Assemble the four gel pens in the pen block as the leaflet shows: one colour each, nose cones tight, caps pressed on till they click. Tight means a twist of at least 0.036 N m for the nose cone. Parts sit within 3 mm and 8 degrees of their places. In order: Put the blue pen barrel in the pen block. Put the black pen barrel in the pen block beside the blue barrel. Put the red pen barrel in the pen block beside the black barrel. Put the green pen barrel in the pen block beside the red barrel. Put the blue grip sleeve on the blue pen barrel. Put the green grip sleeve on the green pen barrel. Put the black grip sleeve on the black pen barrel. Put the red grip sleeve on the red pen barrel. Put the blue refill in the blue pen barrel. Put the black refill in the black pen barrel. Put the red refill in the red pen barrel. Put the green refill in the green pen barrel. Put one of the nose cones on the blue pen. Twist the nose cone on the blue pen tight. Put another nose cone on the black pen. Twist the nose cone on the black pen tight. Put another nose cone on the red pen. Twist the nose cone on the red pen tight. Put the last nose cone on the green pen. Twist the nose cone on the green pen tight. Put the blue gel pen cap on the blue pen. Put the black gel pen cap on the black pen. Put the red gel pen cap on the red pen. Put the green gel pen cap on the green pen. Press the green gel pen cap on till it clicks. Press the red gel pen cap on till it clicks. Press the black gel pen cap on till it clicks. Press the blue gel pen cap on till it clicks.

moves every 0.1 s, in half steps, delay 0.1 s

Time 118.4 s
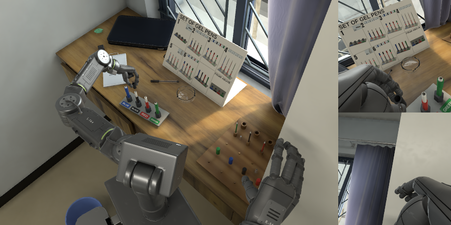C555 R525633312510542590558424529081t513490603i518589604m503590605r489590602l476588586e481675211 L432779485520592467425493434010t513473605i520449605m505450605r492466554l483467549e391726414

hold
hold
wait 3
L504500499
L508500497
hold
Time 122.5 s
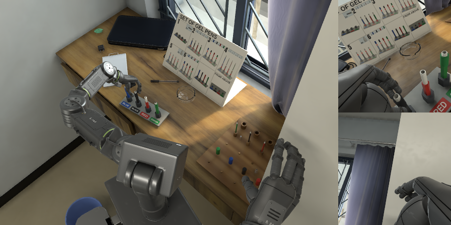C555 R525633312510542590558424529081t513490603i518589604m503590605r489590602l476588586e481675211 L431795486514595474425493434022t513478605i520443606m505444605r492466555l483467549e392729415

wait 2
L502480499e495502491
L504460499e492498490
L511436494e486488486
L520426486500498500500e482474485
L548432470498496501500e481474482
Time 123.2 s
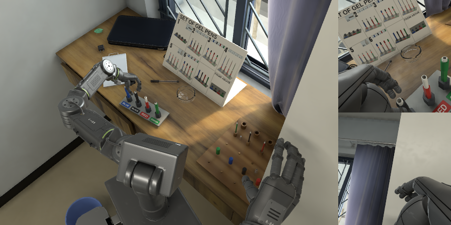C555 R525633312510542590558424529081t513490603i518589604m503590605r489590602l476588586e481675211 L432789486514595474425493434023t513479605i520443606m505443605r492466555l482467550e390728413

L579448454497494499500e480472480
L606468440495490498500e487476488
L618486432493486498500
L625494429492484496500
L627498428490482497500
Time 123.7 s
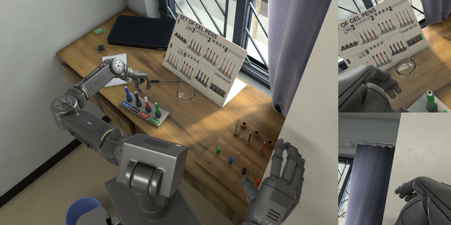C555 R525633312510542590558424529081t513490603i518589604m503590605r489590602l476588586e481676211 L450780476516595472430491429023t513479605i520443606m505443605r492466555l482467550e388722411

L627500428490482495500
L626500426490480495500e524478532
L624500427492480495500e530486536
L624500427492480495500e539494543
L624500427492480495500e548502551
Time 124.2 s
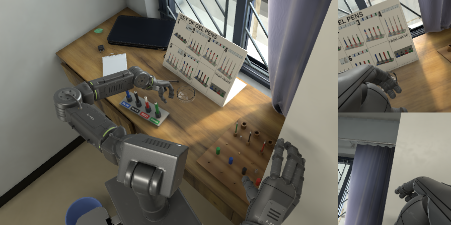C555 R525633312510542590558424529081t513490603i518589604m503590605r489590602l476588586e481676211 L476780461522593469440488421023t513479605i520443606m505443605r492466555l482467550e393717417

L624500427492480495500e559506557
L625498429492480495500e572510557
L625498429492480495500
L625498429492480495500
L624500427492480495500
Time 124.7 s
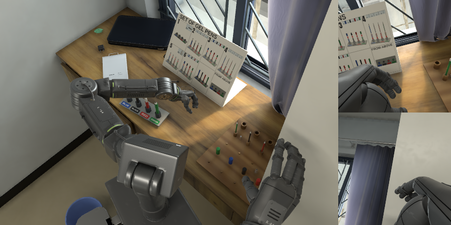C555 R525633312510542590558424529081t513490603i518589604m503590605r489590602l476588586e481676211 L502781446529590467451485414023t513479605i520443606m505443605r492466555l482467550e408719430

L624500427492480495500
L623500428492480495500e627508551
L623500428494480494500e635506542
L623498428494480494500e646504532
L623500428494480494500e648508521
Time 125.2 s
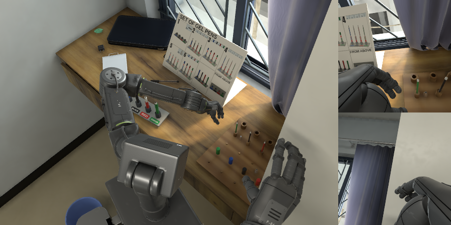C555 R525633312510542590558424529081t513490603i518589604m503590605r489590602l476588586e481676211 L529781431537587467463481409023t513479605i520443606m505443605r492466555l482467550e435721440

L623500428494482494500e650508509
L623498428494482494500e647516495
L621498428494480494500e647518483
L620498426493480492500e645518471
L620502426495480491500e638516463
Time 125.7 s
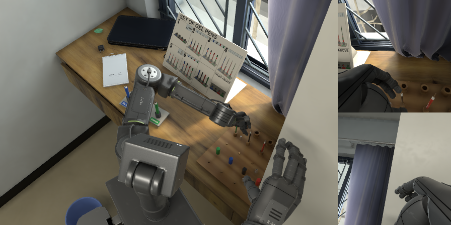C555 R526633312510542590558424529081t513490603i518589604m503590605r489590602l476588586e481675211 L552781418543584468474478406023t513479605i520443606m505443605r492466555l482467550e460723440

L618502427495482491500e633518451
L615506430495482493500e627522441
L603522437495484493500e608528439
L587542447496486495500e589534440
L564568460e566544446
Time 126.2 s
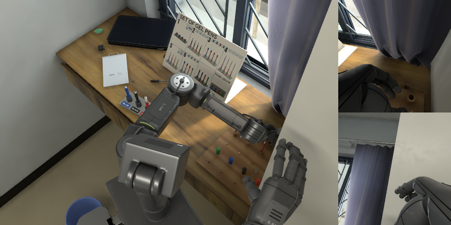C555 R526633312510542590558424529081t513490603i518589604m503590605r489590602l476588586e481676211 L580783402552581471486475404023t513479605i520443606m505443605r492466555l482467550e491729428

L544590473499494496500e545552454
L521602488e527558463
L507604495e514556469
L498586501
L494562502
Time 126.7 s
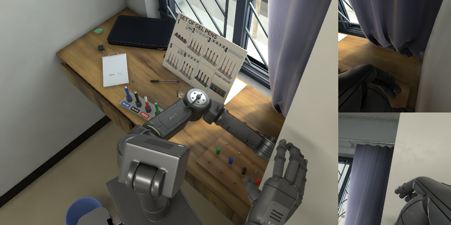C555 R526633312510542590558424529081t513490603i518589604m503590605r489590602l476588586e481676211 L588802397554579472489474404023t513479605i520443606m505443605r492466555l482467550e498739419

L494536502
hold
hold
hold
hold
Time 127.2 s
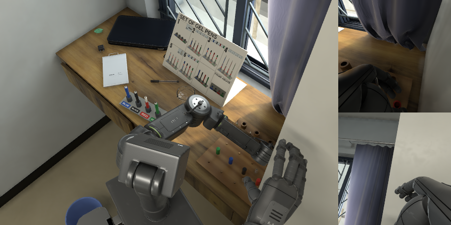C555 R526633312510542590558424529081t513490603i518589604m503590605r489590602l476588586e481676211 L587808398554579473489474404023t513479605i520443606m505443605r492466555l482467550e498742418

hold
hold
L494498502
hold
L494498502
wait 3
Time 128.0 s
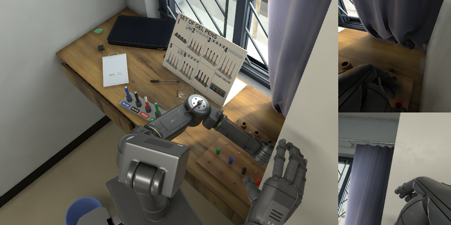C555 R526633312510542590558424529081t513490603i518589604m503590605r489590602l476588586e481676211 L587808398554579473489474404023t513479605i520443606m505443605r492466555l482467550e497742419

L497508499
L497518497
L497530497
L499536496
L497534499
L497524499
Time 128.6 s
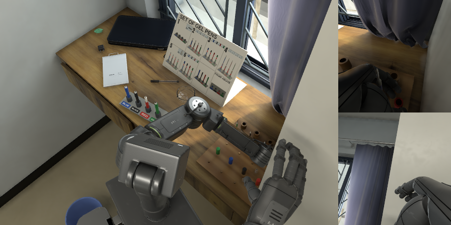C555 R526633312510542590558424529081t513490603i518589604m503590605r489590602l476588586e481676211 L587813397554579473489474404023t513479605i520443606m505443605r492466555l482467550e498745417

L497514499
hold
hold
Lt500496500i500504500m500503500
Lt500493500i500506500m500505500
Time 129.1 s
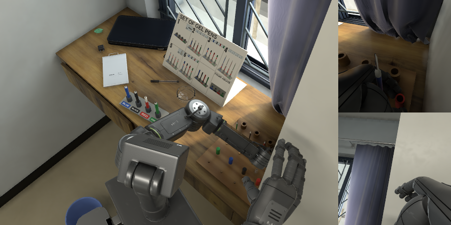C555 R526633312510542590558424529081t513490603i518589604m503590605r489590602l476588586e481676211 L586815398554579473489474404023t513479605i520443606m505443605r492466555l482467550e498746416

Li500506500m500505500
Lt500494500i500506500m500506500
Li500506500m500506500
Lt500497499i499502499m500501499
Ll500500499
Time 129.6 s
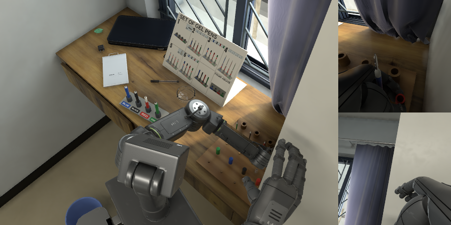C555 R526633312510542590558424529081t513490603i518589604m503590605r489590602l476588586e481675211 L586815398554579473489474404011t512474605i521450606m505450606r492466555l482467550e498746416

Lr499500500
hold
hold
L501484497e502486506
L501462497e502476512
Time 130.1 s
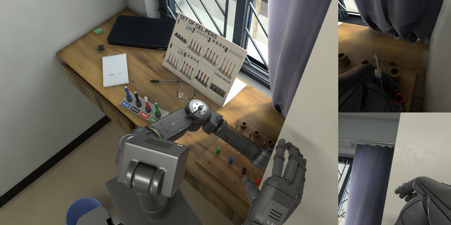C555 R526633312510542590558424529081t513490603i518589604m503590605r489590602l476588586e481675211 L586816398554579473489474404011t512473605i520449605m505449605r491466554l482467549e498746416

L502430499e496458523
L498402501500502500500e493448528
L496378501500508500500e489436534
L496366499500512500500e485430535
L492366503502516499500e483428534
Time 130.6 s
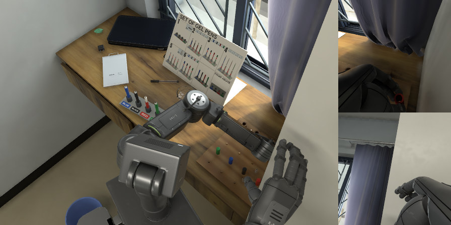C555 R526633312510542590558424529081t513490603i518589604m503590605r489590602l476588586e481676211 L587796398554579471486474404011t512473605i520449605m505448605r491466554l482467549e496735422

L488370507502518499500e474430535
L472384517502518499500e459434540
L455402527502518499500
L430428541502518499500
L410452550502520499500
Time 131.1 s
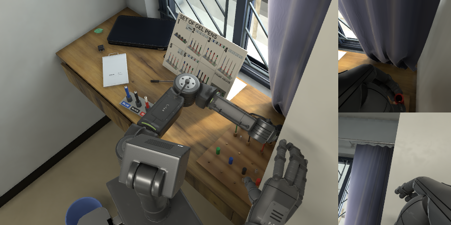C555 R526633312510542590558424529081t513490603i518589604m503590605r489590602l476588586e481676211 L580773401550579466474476406011t512473605i520449605m505448605r491466554l482467549e487723431

L392476561503520501500
L384490566503522501500e364488547
L378500568503522501500e352492539
L376504569502522499500e346488528
L375504567502522499500e342496515
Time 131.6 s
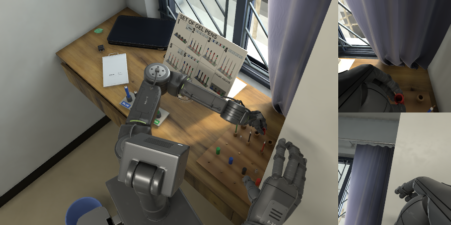C555 R526633312510542590558424529081t513490603i518589604m503590605r489590602l476588586e481675211 L557770414545580460460478411011t512473605i520449605m505448605r491466554l482467549e459720441

L375504567502522499500e345498501
L375502567500522500500e347496490
L376502569502522499500
L378502568502522499500
L378502568502522499500
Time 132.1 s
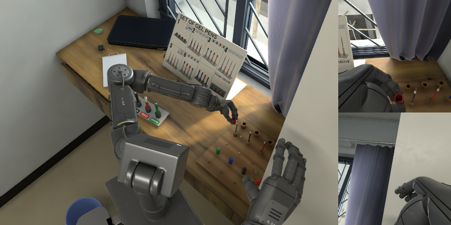C555 R526633312510542590558424529081t513490603i518589604m503590605r489590602l476588586e481676211 L531771429539580455446479418011t512473605i520449605m505448605r491466554l482467549e427719438

L380502567502522499500
L380502567502522499500
L379502565504522499500
L378502568504522499500
L380502567504522499500e432506448
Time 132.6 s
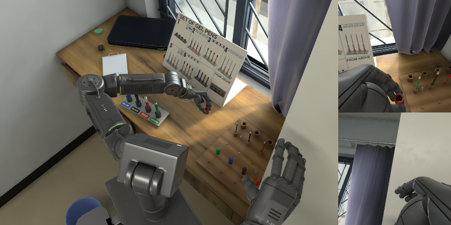C555 R525633312510542590558424529081t513490603i518589604m503590605r489590602l476588586e481676211 L505772443532581450434481427011t512473605i520449605m505448605r491466554l482467549e405719427

L380502567502524499500
L381502565502524499500
L379502565502524499500
L379502565502522499500
L379502565502522499500
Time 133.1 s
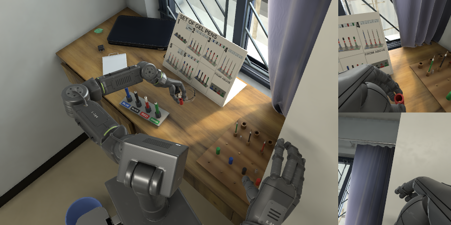C555 R525633312510542590558424529081t513490603i518589604m503590605r489590602l476588586e481676211 L479772458525581447423483438011t512473605i520449605m505448605r491466554l482467549e395721419

L381502565502522499500e492516490
L382502567504522499500
L382508567502520499500
L385516563503518501500
L403530555
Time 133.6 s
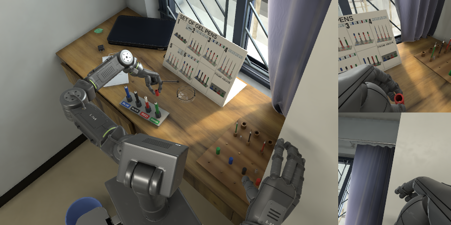C555 R525633312510542590558424529081t513490603i518589604m503590605r489590602l476588586e481676211 L456773470519581445416485448011t512473605i520449605m505448605r491466554l482467549e394723418

L424542543503508501500
L454546525
L477542513
L494528502
L500514500
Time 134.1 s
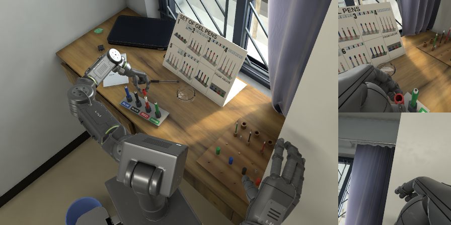C555 R525633312510542590558424529081t513490603i518589604m503590605r489590602l476588586e481676211 L443782477517582445413485452011t512473605i520449605m505448605r491466554l482467549e399724423

hold
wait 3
L503498497
L505498496
hold
L505498496
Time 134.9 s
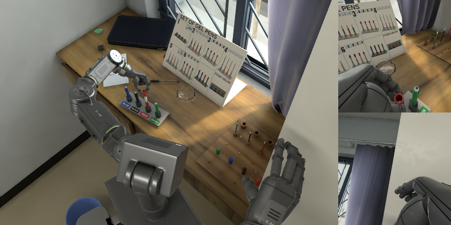C555 R525633312510542590558424529081t513490603i518589604m503590605r489590602l476588586e481676211 L444783477516582445414485452011t512473605i520449605m505448605r491466554l482467549e399724423

hold
hold
hold
L500506500506500511500
L498512501509500518500
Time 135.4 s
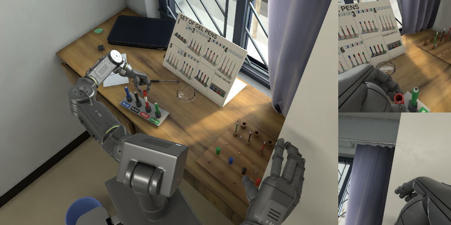C555 R525633312510542590558424529081t513490603i518589604m503590605r489590602l476588586e481676211 L444783477516582445414484452011t512473605i520449605m505448605r491466554l482467549e399724423

L498520501509500518500
L499522498507500512500
L501522497
L501522497
hold
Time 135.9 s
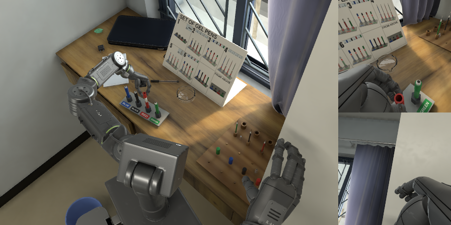C555 R525633312510542590558424529081t513490603i518589604m503590605r489590602l476588586e481676211 L443787477508586449415479451011t512473605i520449605m505448605r491466554l482467549e399723423

L502506499
hold
hold
hold
L501516497
L501532497
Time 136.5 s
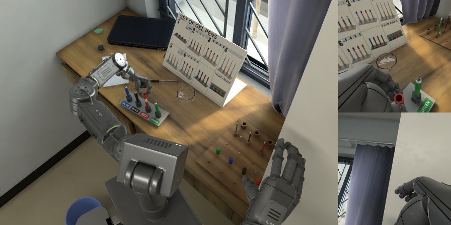C555 R525633312510542590558424529081t513490603i518589604m503590605r489590602l476588586e481676211 L444789477508586449415479451011t512473605i520449605m505448605r491466554l482467549e400724423

L501540497
L500538500
L502524499
hold
hold
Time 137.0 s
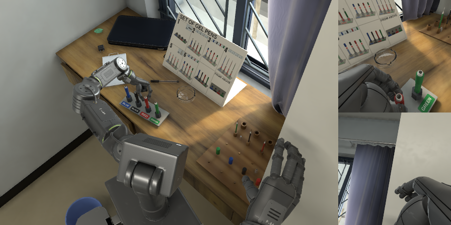C555 R525633313510542590558424529081t513490603i518589604m503590605r489590602l476588586e481676211 L444796478508586449415479451011t512473605i520449605m505448605r491466554l482467549e402724425

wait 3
Lt500499500i500501500
Lt499500500i500500501
Lt500501500i500499500m500499500
Lt500502500i500498500m500498500
Lt500502500i500497499m500497500
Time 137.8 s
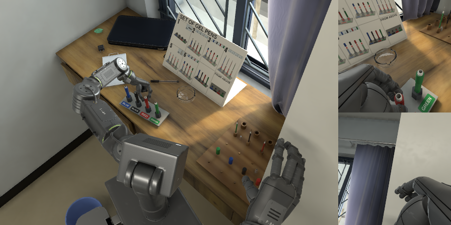C555 R525633312510542590558424529081t513490603i518589604m503590605r489590602l476588586e481676211 L444796478508586449415479451013t512474605i520448606m505448605r491466554l482467549e402724425

Lt500504500i500497500m500496500
Lt501504500i500496500m500496500
Lr500500501l500500501
hold
hold
hold
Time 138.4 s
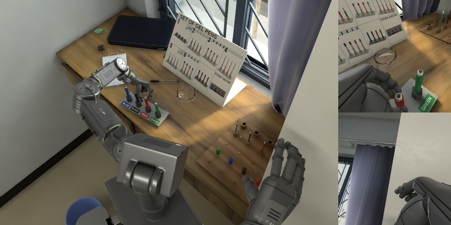C555 R525633312510542590558424529081t513490603i518589604m503590605r489590602l476588586e481676211 L444796477508586449415479451023t513479605i520443606m505443605r491466555l482467550e402724425

hold
L501488497
L501474497
L499458498
L499450498
L501454497
L502464499
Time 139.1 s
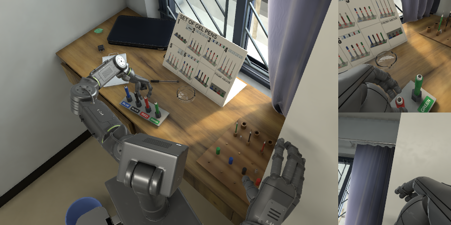C555 R525633312510542590558424529081t513490603i518589604m503590605r489590602l476588586e481676211 L443791477508586449415479451023t513479605i520443606m505443605r491466555l482467550e400724424

L502478499
L502488499
hold
hold
hold
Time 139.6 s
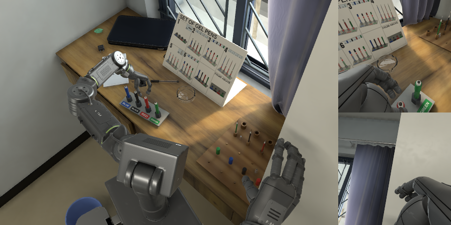C555 R525633312510542590558424529081t513490603i518589604m503590605r489590602l476588586e481676211 L443786478508586449415479451023t513479605i520443606m505443605r491466555l482467550e399723423

Lt500501500i500498500
Lt500508501i499490502m499506497
Lt500519501i497479501m499518481
Lt500527499i497474499m500519468
Lt500524497i495479496m501512467
Li495488497m501502479
Lm500501491
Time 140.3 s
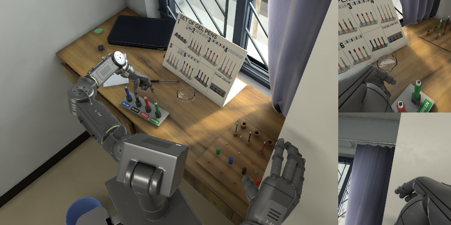C555 R525633312510542590558424529081t513490603i518589604m503590605r489590602l476588586e481676211 L443786478508586449415479451052t513504605i516415606m505463574r491466555l482467550e399723423

Lm500501495
Lm500501497
L503490497t500489501i500505501
L509474495t500484502i500511502
L526460484501502502500t500484501i500515501e487502488
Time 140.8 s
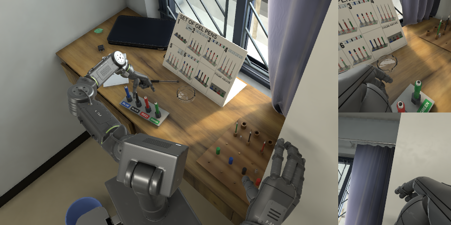C555 R525633312510542590558424529081t513490603i518589604m503590605r489590602l476588586e481676211 L444786478508586449415479451057t513508603i513412604m505464563r491466555l482467550e399723423

L552452468503504501500t500487500i500513500
L582458451506506500500t500489500i500511500
L605468438509510501500t500487500i500512500
L618480432513514500500t500489500i500512500
L623488428513516500500t500491500i500512500
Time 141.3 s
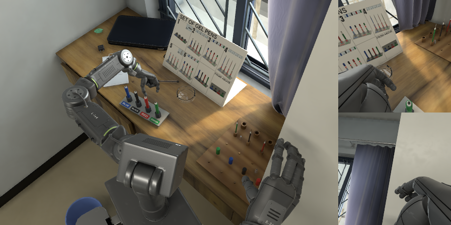C555 R525633312510542590558424529081t513490603i518589604m503590605r489590602l476588586e481676211 L455778471506587452414480453025t513486605i513433605m505464563r491466555l482467550e396723420

L626494426515516499500t500499500i500504500
L626494426515516499500t500500499i500502500m500500499l501500499
L626494424515516499500t500499500i500503500m500499500l501500500
L626494424515516499500t500496500i500505500
L626494424515516499500
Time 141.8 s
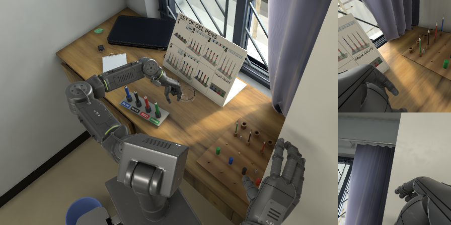C555 R525633312510542590558424529081t513490603i518589604m503590605r489590602l476588586e481676211 L483776455500592462409484463013t513479604i513444606m505463562r491466555l482467550e402720425

L626494424514516497500t500499500
L624494425514516497500t500499500i500502500m500501499r500500499l500500499
L624494425516516496500m500501500r501500500l500499500
L624496425516516496500t500498500i499500500l500500501
L624494425516516496500i500499500r500500501l500500501
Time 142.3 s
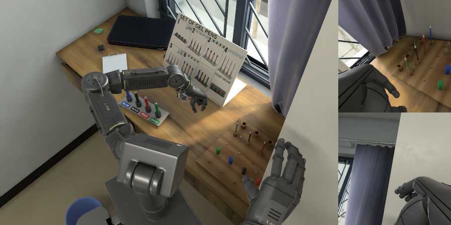C555 R525633312510542590558424529081t513490603i518589604m503590605r489590602l476588586e481676211 L509775440496596472405488472007t513476605i513448606m505464562r492466555l482467550e418719435

L624494425516516496500e614492539
L622494426516516496500e622488532
L622494426515516495500e629486525
L622494426513516495500e628488513
L622494426515516495500e634490504
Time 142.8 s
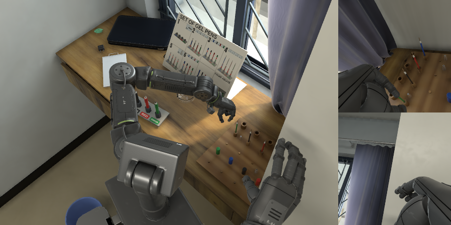C555 R526633312510542590558424529081t513490603i518589604m503590605r489590602l476588586e481675211 L535775426496598483402493483006t513474604i513447606m505464563r491466556l482467551e444717441

L620494426515516495500
L621494428515516495500
L621494428515516495500
L620496426515516495500
L618502427512514493500e625500457
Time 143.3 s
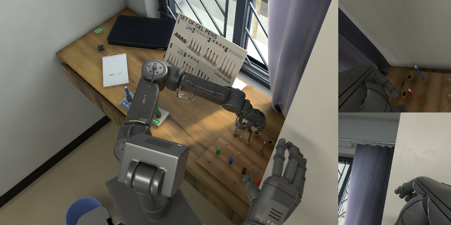C555 R526633312510542590558424529081t513490603i518589604m503590605r489590602l476588586e481676211 L558774412497600493400496493006t513474604i513447606m505464563r491466556l482467551e466716439

L606514436511510494500e611506453
L587530447507506495500e592512456
L560544465
L532544482
L511534496
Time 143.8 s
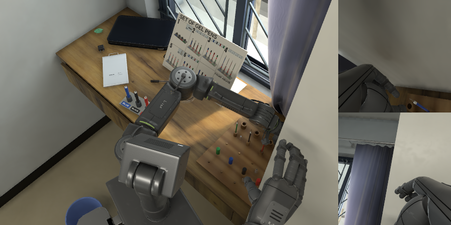C555 R526633312510542590558424529081t513490603i518589604m503590605r489590602l476588586e481676211 L580779399499600500400499500006t513474604i513447606m505464563r491466556l482467551e490719429

L498520501
L496508501
hold
hold
hold
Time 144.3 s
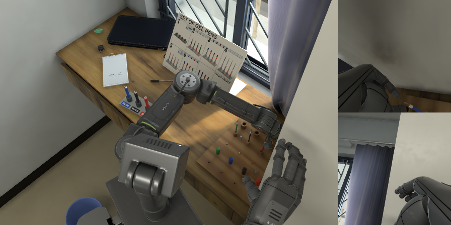C555 R526633312510542590558424529081t513490603i518589604m503590605r489590602l476588586e481676211 L581783399500600500400500500006t513474604i513447606m505464563r491466556l482467551e491721429

hold
L496498501
L494498502
hold
hold
hold
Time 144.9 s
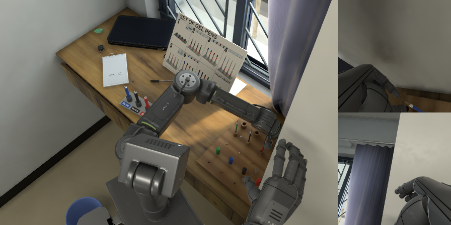C555 R526633312510542590558424529081t513490603i518589604m503590605r489590602l476588586e481676211 L581782399500600500400500500006t513474604i513447606m505464563r491466556l482467551e490721429

L502512499
L506528500
L506546500
L504556499
L499550498
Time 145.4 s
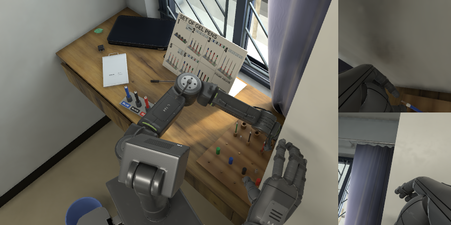C555 R526633312510542590558424529081t513490603i518589604m503590605r489590602l476588586e481676211 L582789399500600500400500500006t513474604i513447606m505464563r491466556l482467551e492724428

L497538499
L497522499
hold
hold
Lt500497500i500504500
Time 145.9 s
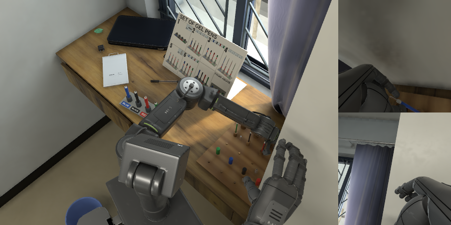C555 R526633312510542590558424529081t513490603i518589604m503590605r489590602l476588586e481676211 L582794399500600500400500500006t513474604i513447606m505464563r491466556l482467551e492727427

Lt500495500i500506500
Li501506500
Lt500495500i501506500
Lt500495500i501506499
Lt500498500
Lt500499499i500502499m500500499r500500499l500500499
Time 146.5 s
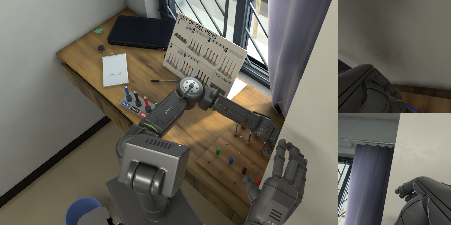C555 R526633312510542590558424529081t513490603i518589604m503590605r489590602l476588586e481676211 L582794399500600500400500500000t513469605i514454606m505464563r491466556l482467551e492727427

hold
hold
Lm500500499r500500499l501500499
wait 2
L498482501
L498464501
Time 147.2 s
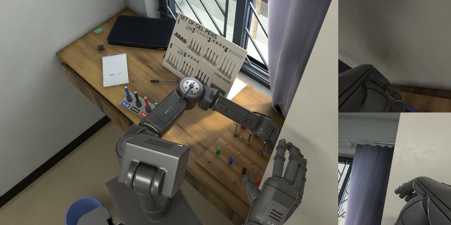C555 R526633312510542590558424529081t513490603i518589604m503590605r489590602l476588586e481676211 L582794399500600500400500500000t513470604i514454606m505464561r492466554l482467549e492727427

L498440501e498464505
L496422499e493456509
L494400500500498500500e490444512
L489386504500496500500e481444513
L477382513500492500500e470440517
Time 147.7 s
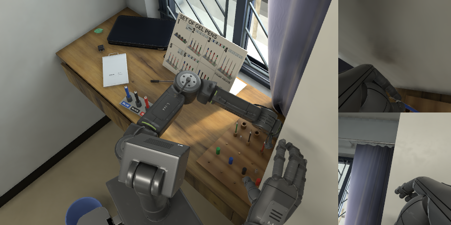C555 R526633312510542590558424529081t513490603i518589604m503590605r489590602l476588586e481676211 L582780400500600500400500499000t513470604i514454606m505464561r492466554l482467549e491720429

L458394524500490500500
L433418539500486500500
L413440553500484500500
L395464564501480502500
L385480570501480502500
